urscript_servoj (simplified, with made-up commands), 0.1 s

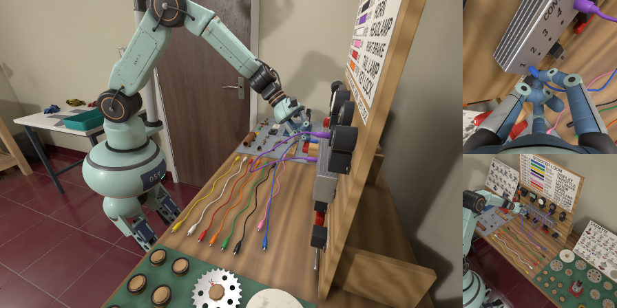R joints -20 27 99 -81 28 -96, 639 120 1012, 69 -21 -69, -72 -14 -68, 14, tips 0 28 102, 8 0 142, -8 1 142. Torso joints 268. Base. Camera 658 -554 1305, -35 80 -48, 92 38 -4
servoj([-0.3468, 0.4790, 1.7225, -1.4058, 0.4891, -1.6700])
rq_move(231)
set_thumb([0.000, 0.028, 0.102])
set_index([0.008, 0.000, 0.142])
set_middle([-0.008, 0.001, 0.142])
set_torso([0.268])
set_base([0.000, 0.000, 0.0000])

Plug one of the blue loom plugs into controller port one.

servoj([-0.3455, 0.4817, 1.7175, -1.4087, 0.4879, -1.6688])
rq_move(226)
set_thumb([0.000, 0.028, 0.100])
set_index([-0.010, -0.004, 0.130])
set_middle([0.009, -0.005, 0.130])
